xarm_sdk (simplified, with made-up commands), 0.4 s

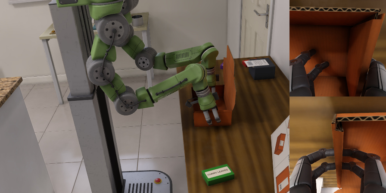R 451 -114 27, 31 -1 -95, 3 100 0, 5, tips 19 -9 126, 18 12 125, -18 12 126, -18 -10 125. L 450 95 15, 1 -1 -100, 3 100 -1, 92, tips 19 45 147, 18 -63 145, -18 -31 144, -18 45 146. Base. Camera 294 -1319 849, -10 87 -49, 99 6 -11
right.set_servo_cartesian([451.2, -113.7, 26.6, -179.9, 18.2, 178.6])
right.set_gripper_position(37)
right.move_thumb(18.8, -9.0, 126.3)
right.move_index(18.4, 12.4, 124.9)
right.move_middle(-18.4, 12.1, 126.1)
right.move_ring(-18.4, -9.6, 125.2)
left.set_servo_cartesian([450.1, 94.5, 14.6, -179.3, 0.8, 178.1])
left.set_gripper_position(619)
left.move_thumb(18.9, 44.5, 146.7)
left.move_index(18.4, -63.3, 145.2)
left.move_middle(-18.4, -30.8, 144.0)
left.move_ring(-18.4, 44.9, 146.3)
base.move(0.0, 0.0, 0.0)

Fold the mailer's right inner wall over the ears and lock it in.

right.set_servo_cartesian([452.3, -113.8, 25.7, -179.9, 18.2, 178.4])
right.set_gripper_position(0)
right.move_thumb(18.4, 1.2, 118.5)
right.move_index(18.4, 1.5, 120.7)
right.move_middle(-18.4, -5.3, 115.2)
right.move_ring(-18.4, 7.4, 112.2)
left.set_servo_cartesian([445.4, 96.3, -3.1, -181.4, 0.1, 178.0])
left.set_gripper_position(310)
left.move_thumb(17.9, 27.9, 144.5)
left.move_index(18.4, -32.5, 147.0)
left.move_middle(-18.4, -19.4, 135.6)
left.move_ring(-18.4, 21.5, 144.0)
base.move(0.0, -0.1, 0.0)
